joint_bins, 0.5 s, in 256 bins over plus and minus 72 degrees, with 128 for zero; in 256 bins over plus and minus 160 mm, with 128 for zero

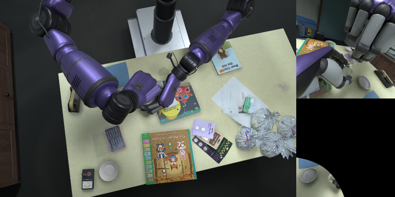R joints 67 38 -60 76 104 -104 -96, 712 -338 208, 0 0 -100, -71 71 0, 17, tips 26 58 218, 42 101 220, 11 101 220, -18 73 103, -38 72 94. L joints 36 1 -59 77 33 -29 65, 712 -332 84, -15 -84 -53, -98 17 0, 44, tips 27 -47 217, 42 -117 219, 11 -119 219, -18 -74 98, -39 -73 89. Torso joints 534. Camera 985 -352 1157, -24 6 -97, 22 98 0

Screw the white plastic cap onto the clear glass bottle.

115 148 137 154 123 170 190 3 128 128 128 128 128 128 128 128 128 128 128 128 128 128 128 128 128 128 128 127 127 128 45 128 128 128 128 128 128 128 128 128 128 128 128 128 128 128 128
